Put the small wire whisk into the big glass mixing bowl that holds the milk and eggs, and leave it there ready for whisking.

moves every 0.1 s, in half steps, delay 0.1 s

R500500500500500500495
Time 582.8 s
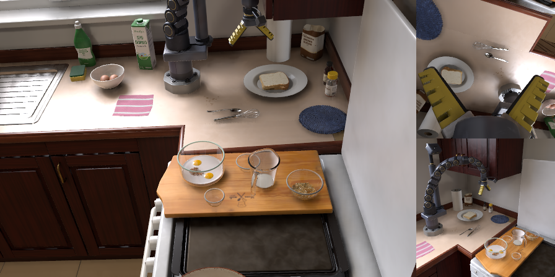C539 R525662576502600493401501485088e494602615

R498512502498498500500
R494532506494492500487
R485556511490486497500
R479576517486482497487
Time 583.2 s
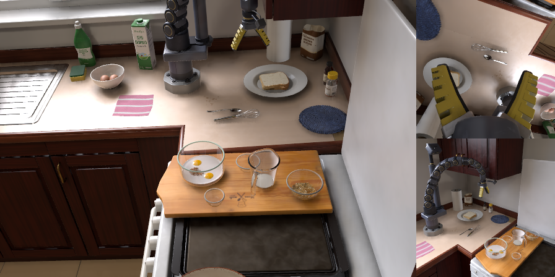C539 R524669577503599489402501479075e492603616

R477592518484478495500
R474602520482474495487
R474604522482470493500
R472604524482468493490
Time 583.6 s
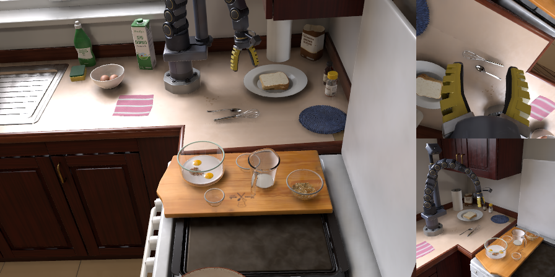C539 R519690582510597477408500461053e488609618

R472598522484466493500
R474592520487466491493
R477584518489464491500
R477578518491464491495
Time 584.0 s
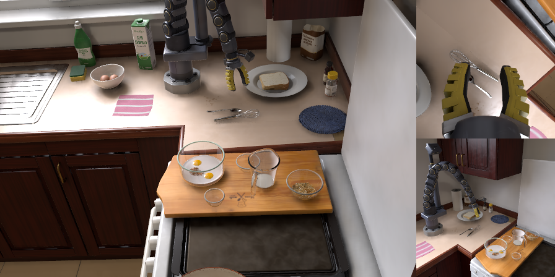C539 R514710586522593471421500439041e489620616

R481570517493464491500e519554485
R481560515492462493500e533554492
R483552515496462494500e532554494
R483548515498462494500e523554490
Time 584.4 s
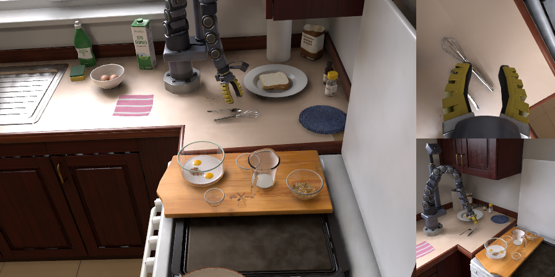C539 R510724589535590475441500419038e494632613

R487540511498462494500e513550487
R487536509496462496500e507546484
R487536509498462496500
R487534509498462496500
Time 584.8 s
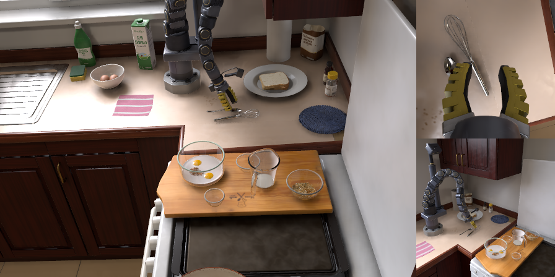C539 R507732592543589485467500406038e497642610

R487534511498462496500
R485536511498462496500
R487534509500464496500
R489532509500466496500
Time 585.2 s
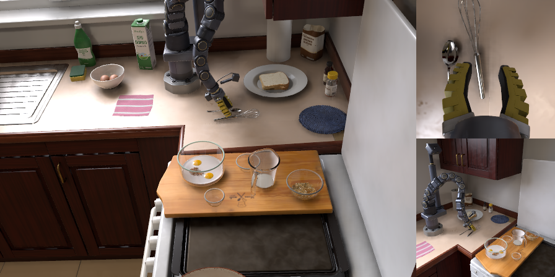C539 R504740594549587497494500400038e497653608

R491526507500472496500
R494518506500480496500
R496510504500488498500
hold
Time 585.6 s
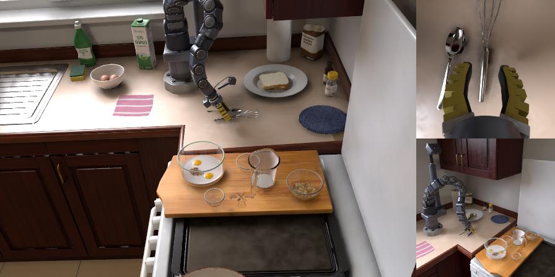C539 R503744596550586505511500401038e495658606

hold
R498500500500500500495
R500504500
R502508502500502502494
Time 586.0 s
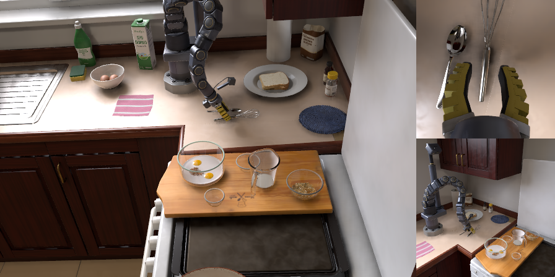C539 R503745596550586506511500401034e495659606

R504510504
R504510504500502500496
R504510504
R504510504500500500496
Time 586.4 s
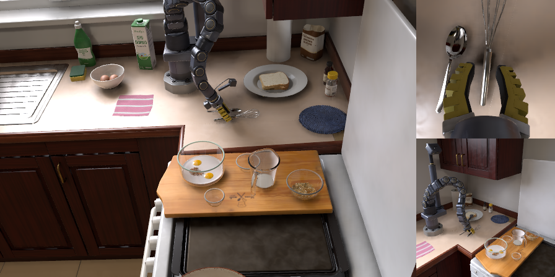C539 R503747596550586505510500400031e496660606

R504510504500500502500
R504510504
R502510502500502500500
R500510502
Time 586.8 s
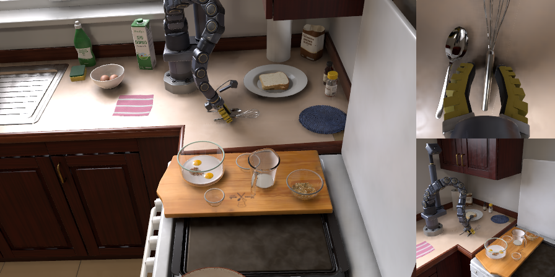C539 R504749597550587505509500400029e497662606

R500500500500500500500
hold
hold
hold
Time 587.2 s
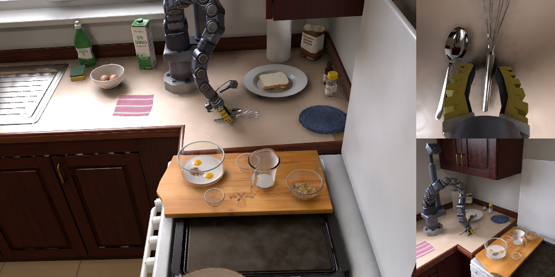C539 R504749597550587504509500400029e497662606

hold
hold
R500500500500500500471
hold
hold
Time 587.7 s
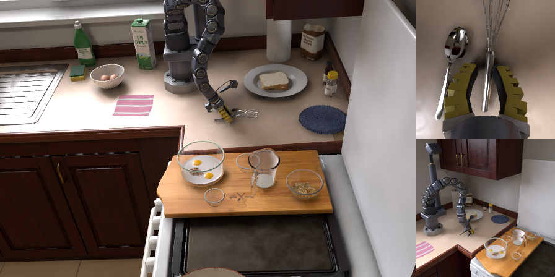C539 R504749597550587504509500400008e497662606

hold
hold
R502490500
R500474498
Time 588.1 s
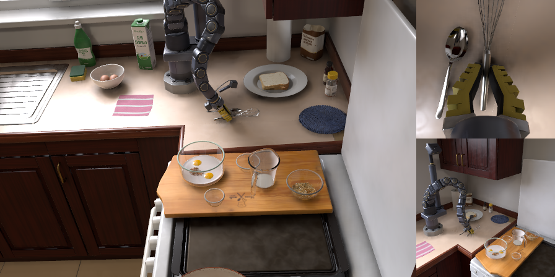C539 R504748597550587504509500400005e497661607

R499448492
R495428486
R493428479e489440513
R494442477e486452505
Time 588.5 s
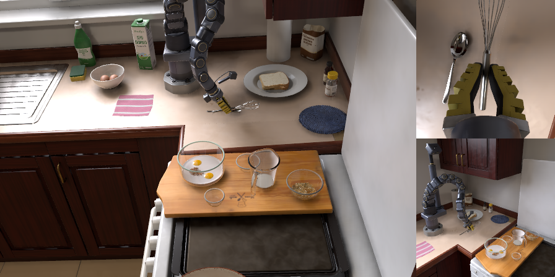C539 R503735594549587504510500400005e497650610

R497466486e490472501
R498488494
hold
R500500500
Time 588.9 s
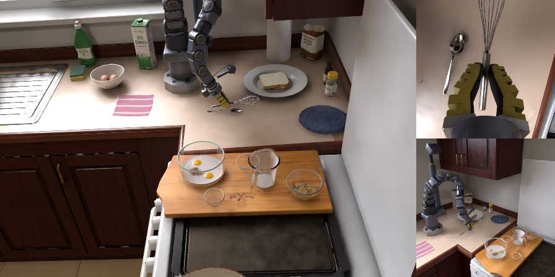C539 R503730592550587505510500400005e495647610

R500500500500502500500
R500496496500506500500
R499492492500512500500
R497490488500522500500
R497486484500530502500
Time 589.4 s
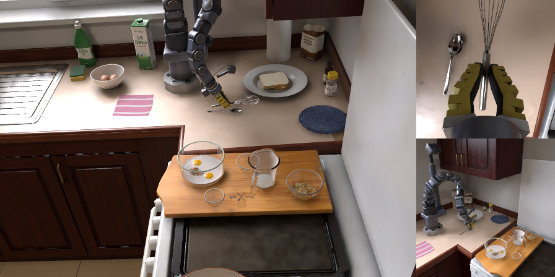C539 R502729591550587501503500400005e495645610

R497484482500534502500
R496482478500536502500
R496482478500536500500
R496482478500538500500
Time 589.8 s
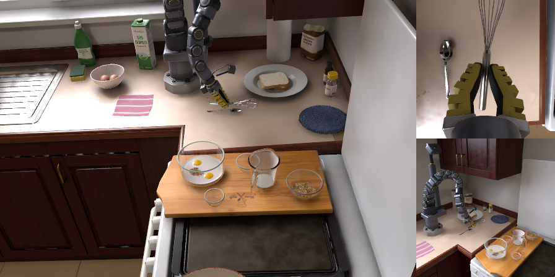C539 R502725587548587489477500403005e493639611

R496482478500538502500e486470499
R497482480500538502500
R495482480500538502500
R496480478500538502500
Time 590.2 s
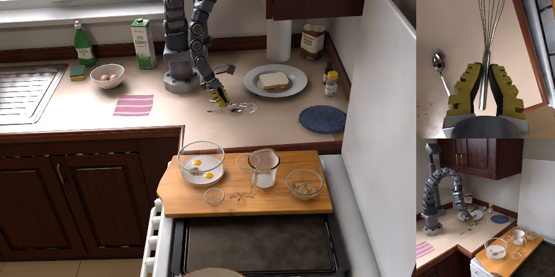C539 R501722582542587476451500413005e491633611

R496480478500538502500
R495482480500538500500
R495484480500538500500
R496482478500538502500
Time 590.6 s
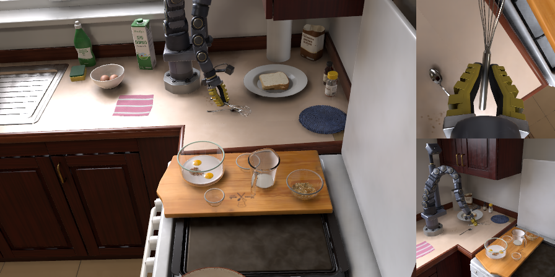C539 R500717577534588465428500431005e489628612

R496482478502536502500
R496482478502536502500
R496480476500538500500
R498482474498538500500
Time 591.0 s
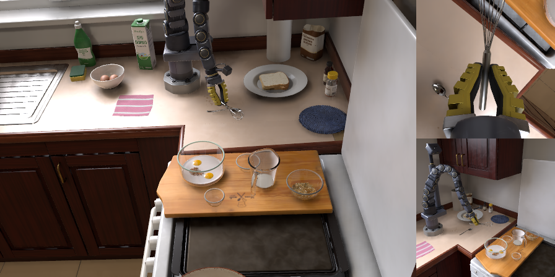C539 R499714573522588459412500453005e488624612

R496484470500538502500
R494488468500538502500
R493492461500538500500
R493494457500536500500
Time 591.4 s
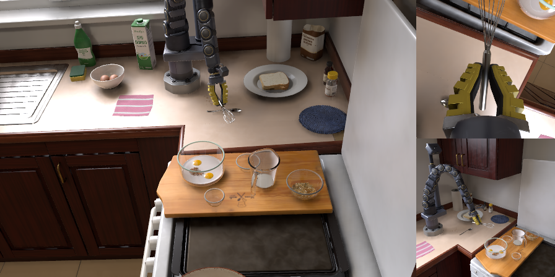C539 R497710566509588454402500480005e489623610

R489498453502536502500
R490498449500538502500
R490500447500538500500
R492502445500538500500
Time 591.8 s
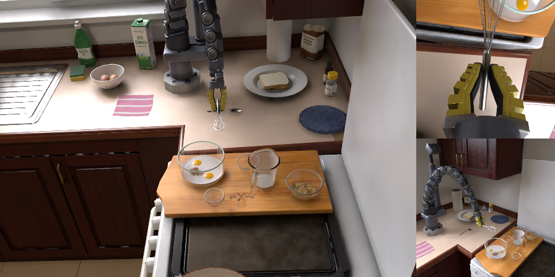C539 R495710555496589454400500508005e490625603

R490502447500538500500
R490500445498536500500
R490502445500538500500
R490502445500538500500
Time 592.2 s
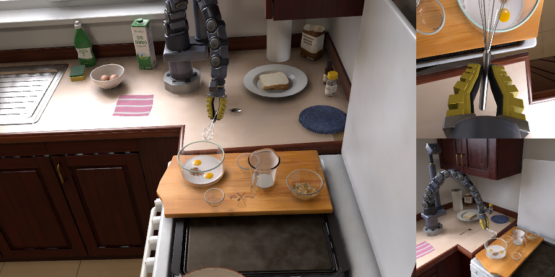C539 R493710544484589458407500536005e491630594

R490502445500538500500
R490500445500536500500
R492500449500534500500
R493500453500530500500
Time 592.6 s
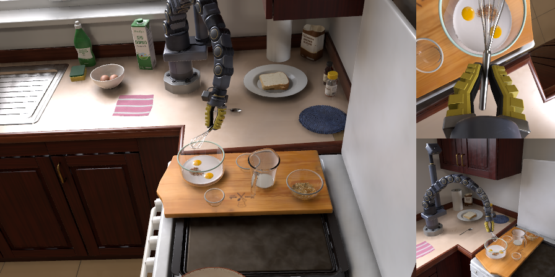C539 R490711532473590464420500560005e492637585

R495502464500524500500
R496500476500518500500
R497502490
hold
